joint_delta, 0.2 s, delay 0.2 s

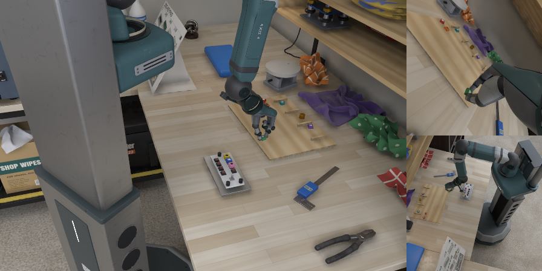R joints 28 75 115 -48 -9, 439 -194 71, -3 -9 -100, 93 -36 0, 2, tips 15 35 124, 16 60 125, 7 44 63. Torso joints 860. Base. Camera -430 -616 761, 64 49 -59, 62 -79 2

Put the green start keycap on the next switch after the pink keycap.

R583528619359499498t501510496i501490496m500501499 B500500500
